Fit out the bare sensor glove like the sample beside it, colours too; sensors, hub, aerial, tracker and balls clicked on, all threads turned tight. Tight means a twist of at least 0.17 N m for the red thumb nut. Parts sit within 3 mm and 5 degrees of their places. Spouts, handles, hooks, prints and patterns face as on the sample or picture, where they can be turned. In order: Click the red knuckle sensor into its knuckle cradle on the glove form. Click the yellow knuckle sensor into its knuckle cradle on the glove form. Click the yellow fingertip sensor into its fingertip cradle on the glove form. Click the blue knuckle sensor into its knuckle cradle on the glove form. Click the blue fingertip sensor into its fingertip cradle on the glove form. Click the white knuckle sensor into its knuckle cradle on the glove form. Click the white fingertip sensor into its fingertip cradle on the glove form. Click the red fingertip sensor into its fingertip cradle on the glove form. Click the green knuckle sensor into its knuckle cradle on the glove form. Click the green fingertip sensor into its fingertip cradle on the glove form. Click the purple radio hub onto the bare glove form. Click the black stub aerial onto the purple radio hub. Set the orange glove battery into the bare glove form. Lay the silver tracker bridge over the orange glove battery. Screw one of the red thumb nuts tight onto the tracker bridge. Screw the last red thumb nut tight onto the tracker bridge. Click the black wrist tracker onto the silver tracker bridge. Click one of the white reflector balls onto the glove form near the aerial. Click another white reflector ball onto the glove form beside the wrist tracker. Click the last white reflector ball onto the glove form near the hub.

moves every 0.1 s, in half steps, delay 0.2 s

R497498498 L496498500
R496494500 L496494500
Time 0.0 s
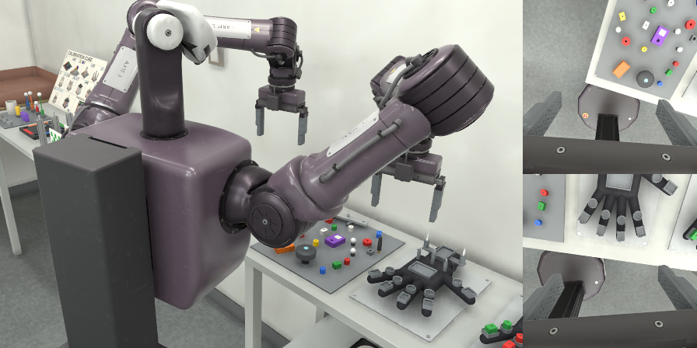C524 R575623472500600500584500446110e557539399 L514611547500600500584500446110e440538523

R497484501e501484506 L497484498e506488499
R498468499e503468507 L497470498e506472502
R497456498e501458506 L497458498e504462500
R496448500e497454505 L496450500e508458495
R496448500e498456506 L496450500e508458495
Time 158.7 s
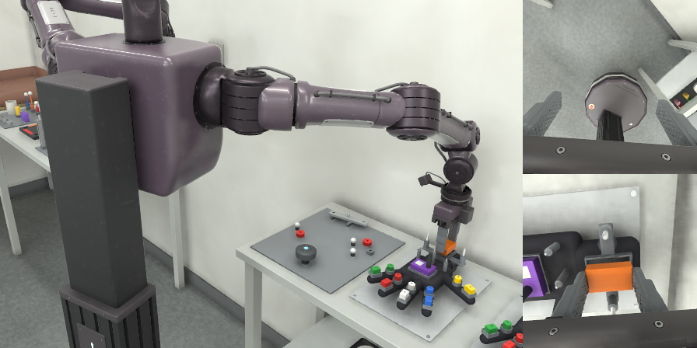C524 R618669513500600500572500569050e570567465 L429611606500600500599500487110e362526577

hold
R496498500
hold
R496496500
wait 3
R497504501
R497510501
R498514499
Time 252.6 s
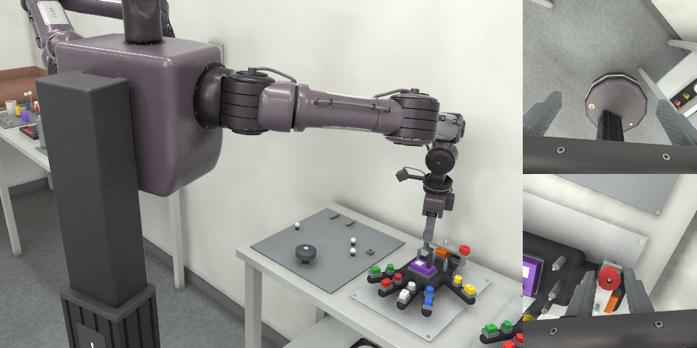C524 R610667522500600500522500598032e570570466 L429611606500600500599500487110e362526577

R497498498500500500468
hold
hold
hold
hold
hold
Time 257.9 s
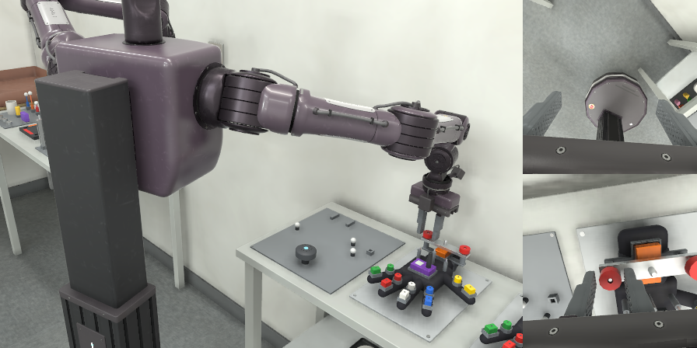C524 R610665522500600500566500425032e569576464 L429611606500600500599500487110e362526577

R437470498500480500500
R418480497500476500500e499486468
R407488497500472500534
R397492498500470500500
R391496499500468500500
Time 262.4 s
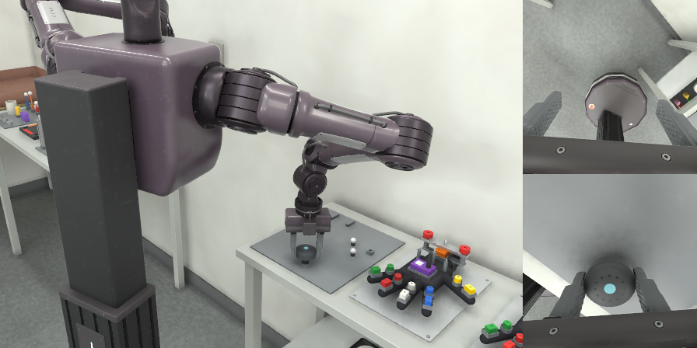C524 R532682520500600500600500504053e568581464 L429611606500600500599500487110e362526577

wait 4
R500480500
R501458498
R506440499500496500500
R511430498500494500500
R524424496500494500500e506464480
R538424496500494500500e505458474
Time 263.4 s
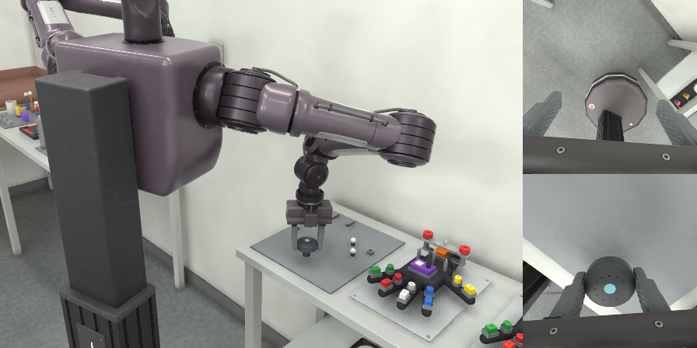C524 R533672520500600500600500506053e569577461 L429611606500600500599500487110e362526577

R559432493500494500500e499466464
R578440490500494500500
R592456490500492500500
R599470490501492498500
R602482490499492497500
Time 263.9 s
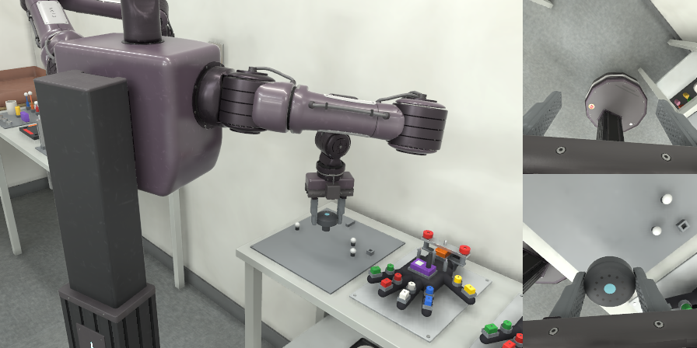C524 R548654519500600500599500512053e568568450 L429611606500600500599500487110e362526577

R602488490498494499500
R602494490500494500500
R603498488501492498500
R603500488501492498500
R602500490501492498500
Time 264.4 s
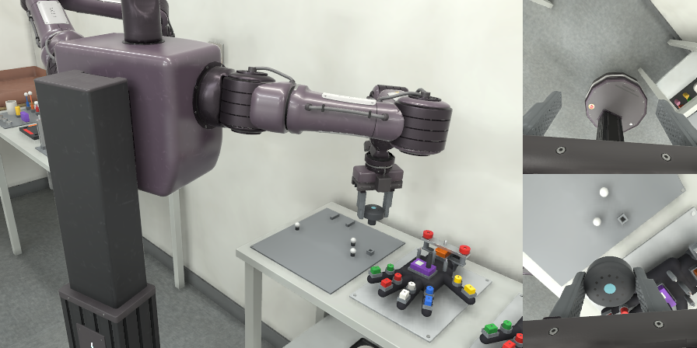C524 R577651517499600500598501519053e568567446 L429611606500600500599500487110e362526577

R601502491499492497500
R598504492499492497500e511496543
R589506491500494500500e511492550
R578506493501494498500e509496549
R558516495
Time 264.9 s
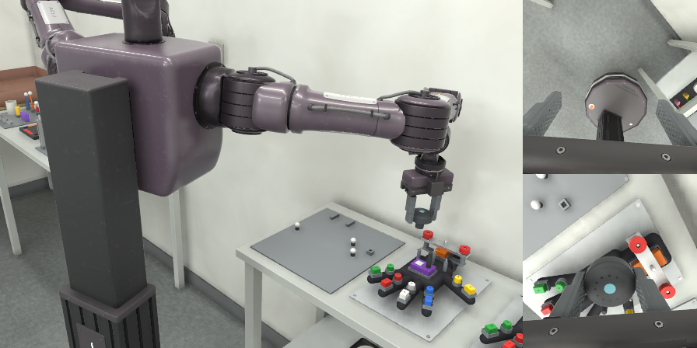C524 R606652514499600500597501526053e569566454 L430611606500600500599500487110e362526577

R539522494499496497500
R518522497
R503520499
R496512500
hold
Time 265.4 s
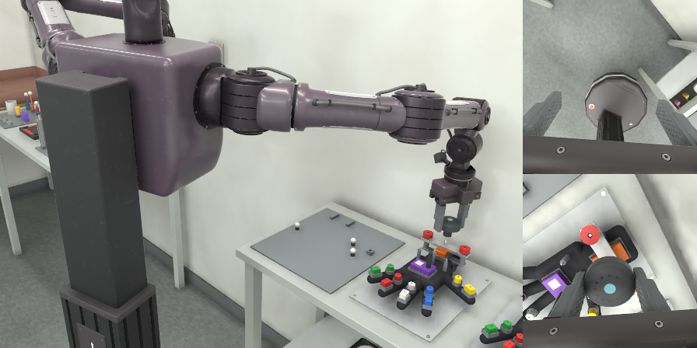C524 R619657513500600500596500529053e570568461 L430611606500600500599500487110e362526577

R497498498
hold
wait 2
R496496500
R494496501
hold
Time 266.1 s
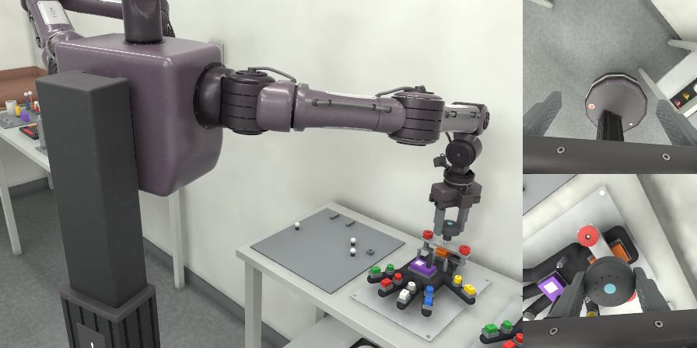C524 R618659513500600500596500529053e570568461 L430611606500600500599500487110e362526577

hold
hold
R497502498
R497506498
R496508500
R497508501
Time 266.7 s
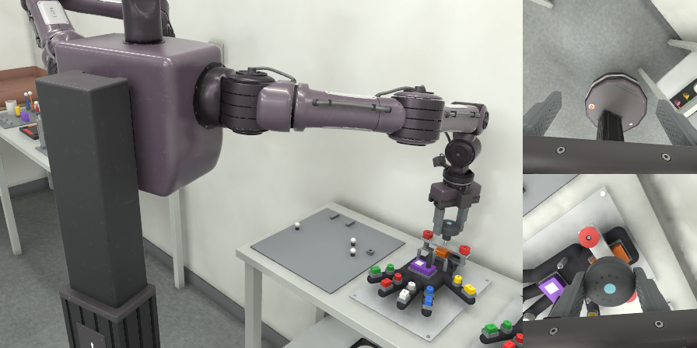C524 R618659513500600500596500529053e570568461 L429611606500600500599500487110e362526577

R498512499
R497516498
R497510498
hold
hold
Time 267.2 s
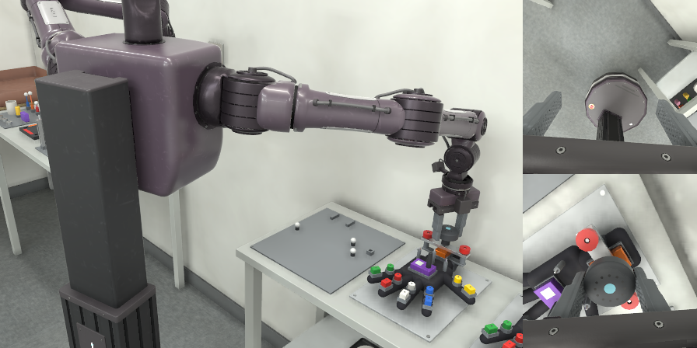C524 R618663513500600500596500529053e570570462 L429611606500600500599500487110e362526577

hold
R496516500
R496528500
R497530498
R497528498
R497514498
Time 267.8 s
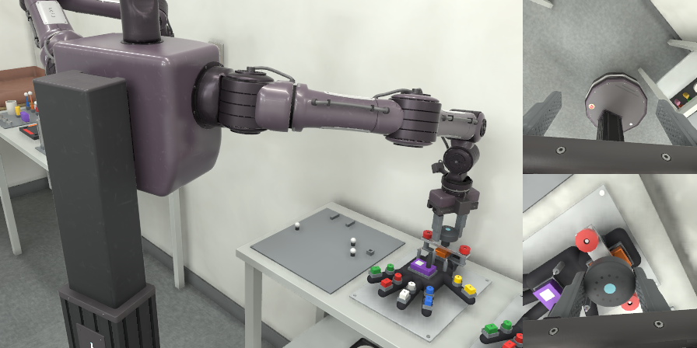C524 R618663513501600501596499529053e570570463 L428611606501600500599499487110e362526577

R497498498
R497496498
hold
hold
hold
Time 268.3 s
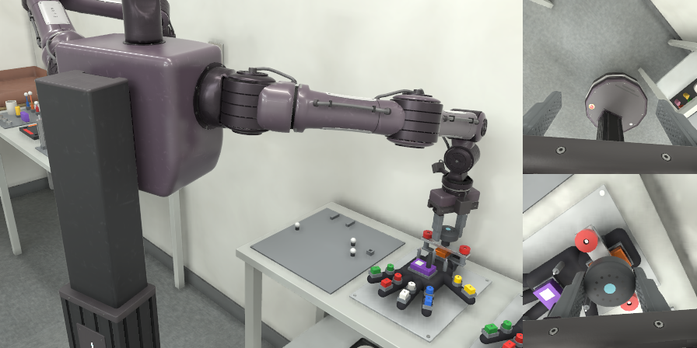C524 R618663513500600500596500529053e570570462 L430611606500600500599500487110e362526577

R496486500
R496480500
R496494500
R497510498500500500510
R497510498500500500506
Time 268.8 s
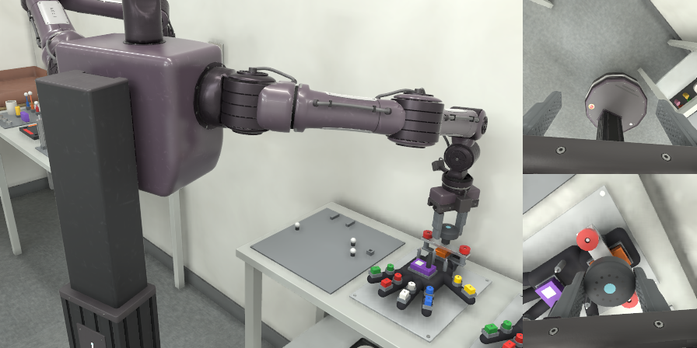C524 R618661513500600500596500529053e570569461 L430611606500600500599500487110e362526577

hold
R496498500
hold
hold
R498494499
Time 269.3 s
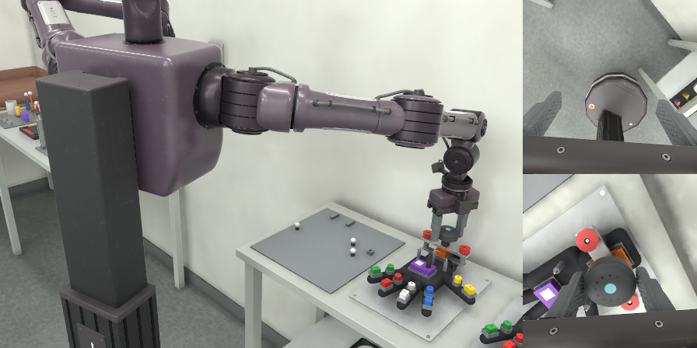C524 R618663513500600500596500529059e570570462 L429611606500600500599500487110e362526577

R498472499
R498450499
R497460498
R496484500
hold
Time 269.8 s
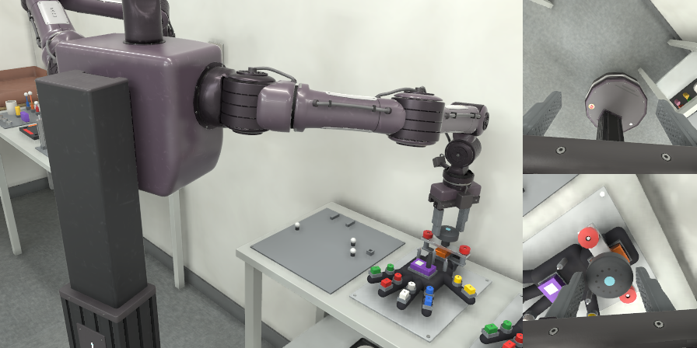C524 R618656513500600500596500529059e570568460 L430611606500600500599500487110e362526577

R498498499
hold
R497498498500500500460
R496498500500500500460
R496498500500500500460
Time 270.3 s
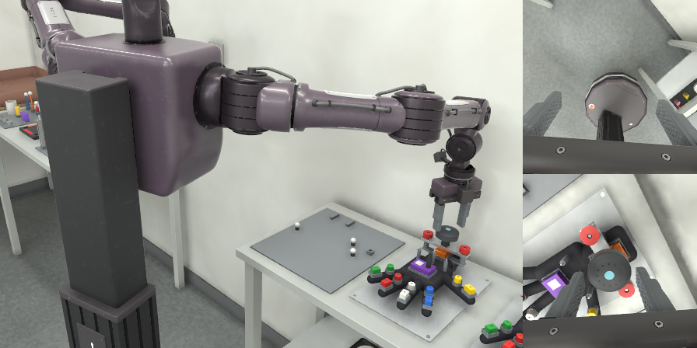C524 R618656513500600500596500529059e570568460 L430611606500600500599500487110e362526577

hold
R497498498500500500460
R497498498500500500471
hold
hold
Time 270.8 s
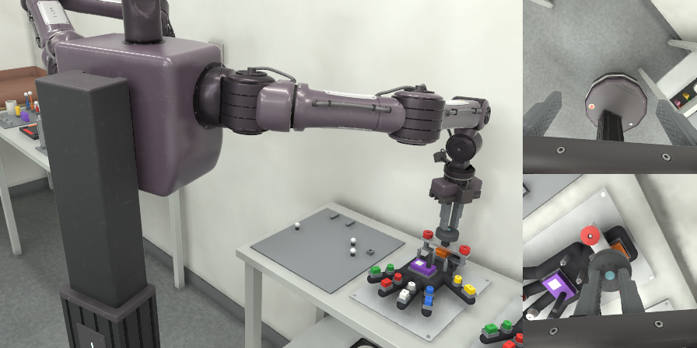C524 R618656513500600500596500529014e570568460 L429611606500600500599500487110e362526577

hold
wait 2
R498504499
R498512499
R496522500
R496532500
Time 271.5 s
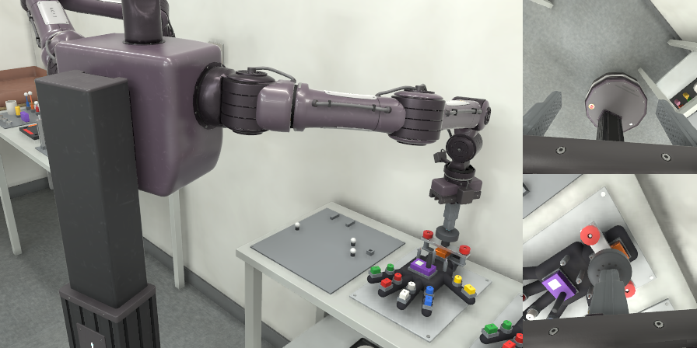C524 R618657513500600500596500529000e570568461 L429611606500600500599500487110e362526577

R497534501
R498532499
R496518500
R497504498
R496500500
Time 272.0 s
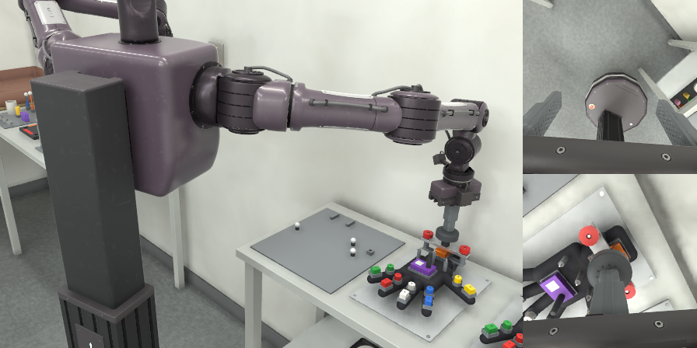C524 R618657513501600500596499529000e570568462 L429611606500600500599500487110e363526577

R496500500
hold
hold
R492480502e500488500
R482462505e500478493
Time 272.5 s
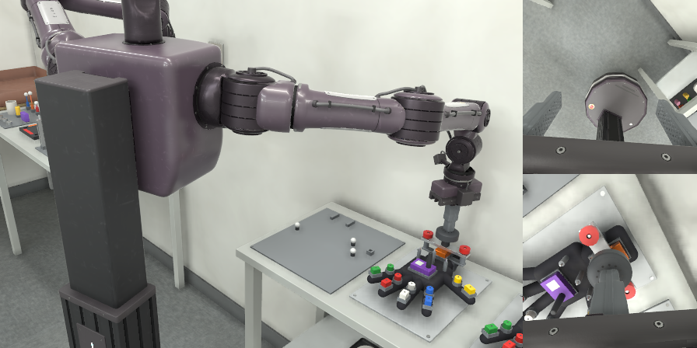C524 R618657513500600500596500529000e570568461 L429611606500600500599500487110e362526577

R460462510500502500500e501474487
R436474514500504500500e497478479
R419484522500504500500e500488481
R408490524500504500527e499494483
R402494527500506500500
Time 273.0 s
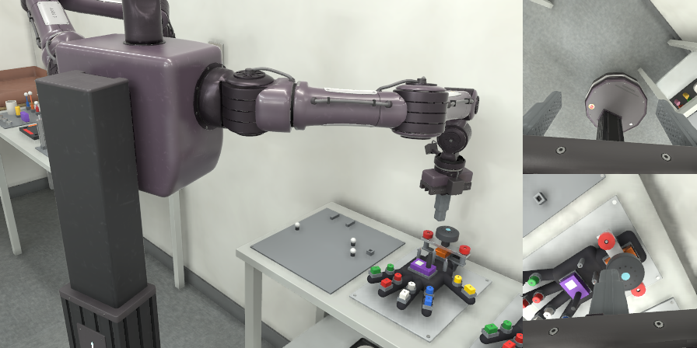C524 R608650516500600500596500527000e569563455 L429611606500600500599500487110e362526577

R398500529500506500500
R396510528500504500500
R399520528499504502500
R407538526501506503500
R418558523502506501500
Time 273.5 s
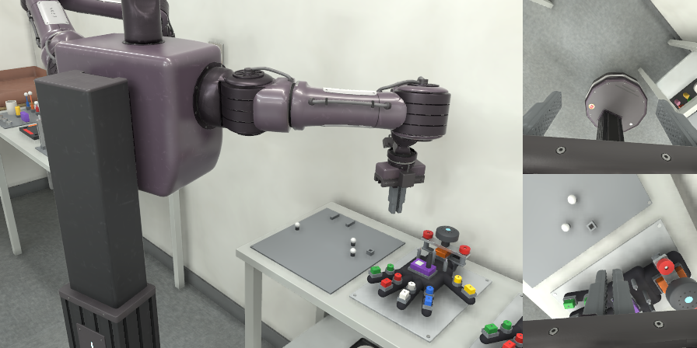C524 R581651524501600500597499523021e569564454 L429611606500600500599500487110e362526577

R443570515500504500500
R463572509500504500500
R481566504
R493556500502502501500e500514519
R498540499e500508519
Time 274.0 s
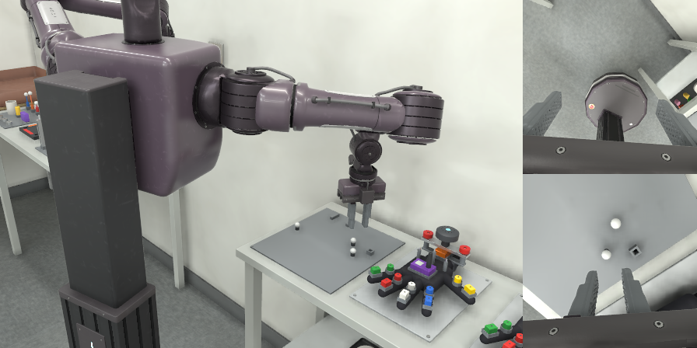C524 R564668529500600499598500518027e570570462 L429611606500600500599500487110e362526577

R498526499
R498512499
R499502497
hold
hold
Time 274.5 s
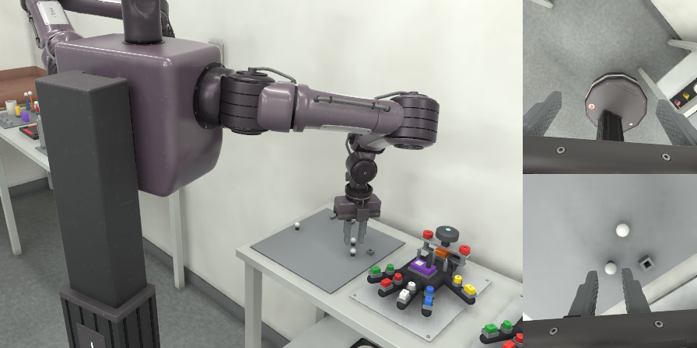C524 R564677529500600500598500518027e570571464 L429611606500600500599500487110e362526577

hold
hold
hold
R501500498
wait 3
R498518499
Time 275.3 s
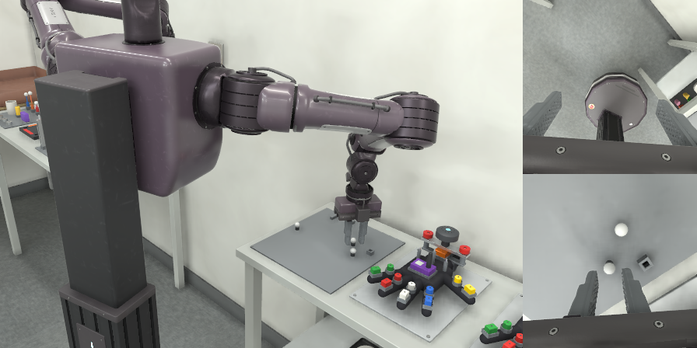C524 R564677529500600500598500518027e570571464 L429611606500600500599500487110e362526577

R497536498
R497538498
R498528499
R499514497
hold
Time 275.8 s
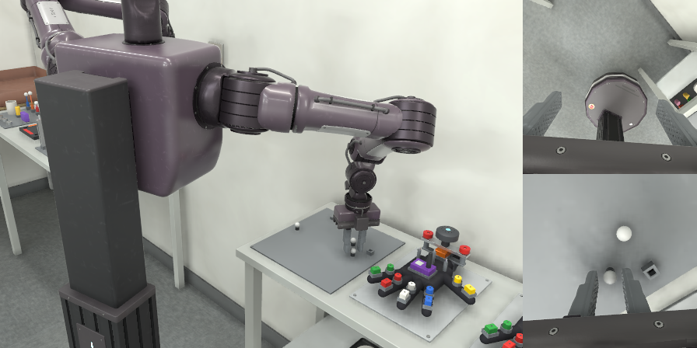C524 R564685529500600500598500518027e569574466 L429611606500600500599500487110e362526577

hold
R498498499500500500473
hold
hold
hold
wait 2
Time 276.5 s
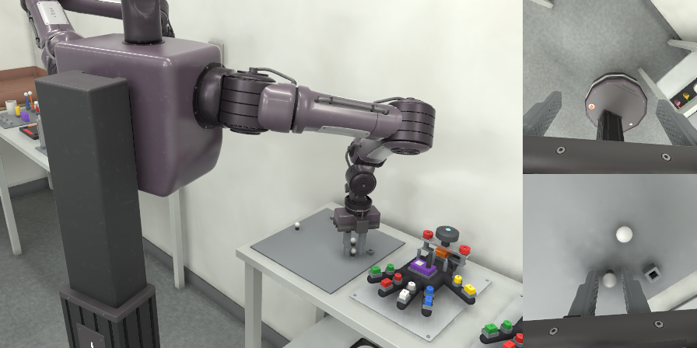C524 R564685529500600500598500518023e569575467 L429611606500600500599500487110e362526577

hold
hold
R498480499
R498458499
R502444497500502500500
R507436493
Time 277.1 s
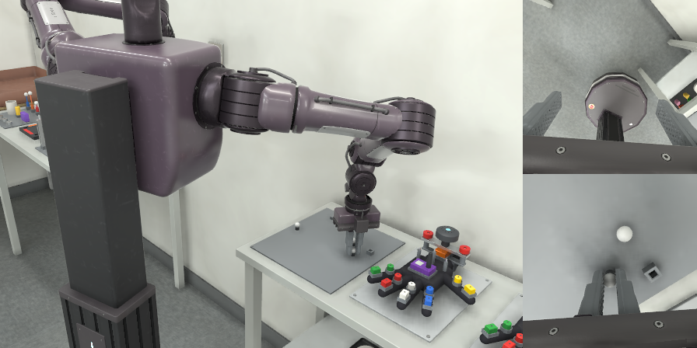C524 R564682529500600500598500518013e570573465 L429611606500600500599500487110e362526577

R517430485500502500500
R529426478500502500500
R543432466500504500500
R559442457
R570458450500504500500
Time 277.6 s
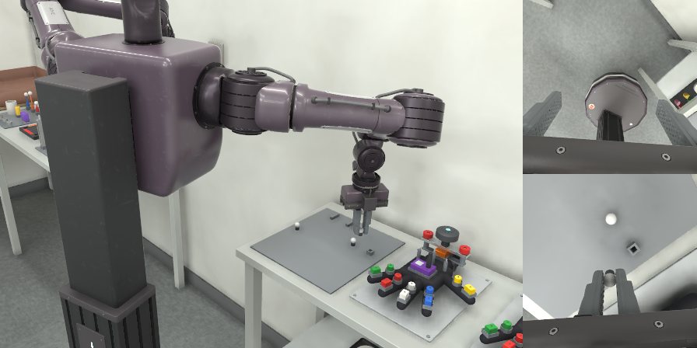C524 R569664525500600501599500516013e569567454 L429611606500600500599500487110e362526577

R578474446
R582488443498502499500
R582496443498504499500
R579502444
R576504444500504500500e500494493
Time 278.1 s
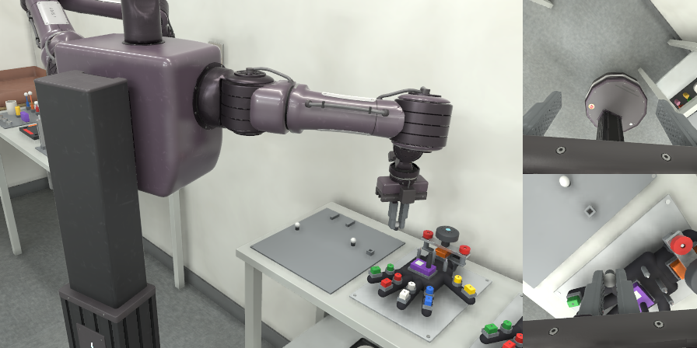C524 R591656511500600500599500512013e567565444 L429611606500600500599500487110e362526577

R569506449
R560508458499502497500
R542518468499502497500
R527524480
R514524490
